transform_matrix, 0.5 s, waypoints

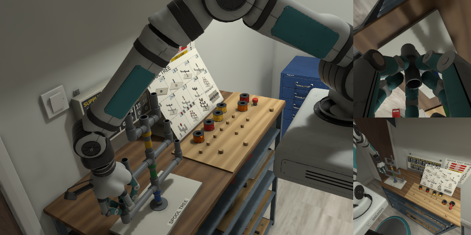R 521 350 158, 3 -19 -98, 11 -98 19, 24, tips 0 -20 146, 19 -6 146, 13 16 146, -12 16 146, -19 -6 146. Base. Camera 12 757 767, 51 -70 -50, -84 -54 -10
matrix: 0.994 0.108 0.034 0.521 0.112 -0.976 -0.188 0.350 0.013 0.190 -0.982 0.158; gripper: 0.024; thumb: 0.000 -0.020 0.146; index: 0.019 -0.006 0.146; middle: 0.013 0.016 0.146; ring: -0.012 0.016 0.146; little: -0.019 -0.006 0.146
base: 0.000 0.000 0.000

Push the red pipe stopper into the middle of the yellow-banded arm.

matrix: 0.994 0.108 0.033 0.520 0.112 -0.976 -0.188 0.355 0.012 0.190 -0.982 0.185; gripper: 0.039; thumb: 0.000 -0.029 0.147; index: 0.027 -0.009 0.146; middle: 0.017 0.023 0.147; ring: -0.017 0.023 0.147; little: -0.028 -0.009 0.147
